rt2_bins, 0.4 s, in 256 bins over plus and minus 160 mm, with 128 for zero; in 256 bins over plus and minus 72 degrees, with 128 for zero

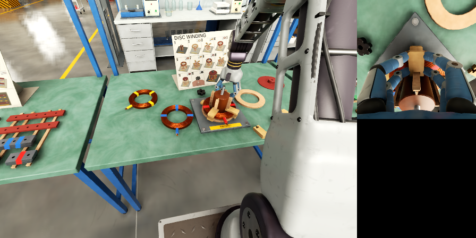R 847 -163 926, -1 -1 -100, -71 -71 1, 26, tips 18 -21 146, 18 21 145, -18 21 146, -18 -21 146. Base. Camera 294 176 1374, 68 -12 -72, -17 -99 0

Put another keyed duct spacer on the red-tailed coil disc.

0 128 128 122 128 128 128 232 128 125 129 128 132 130 128 133 130 128 124 130 128 128 128
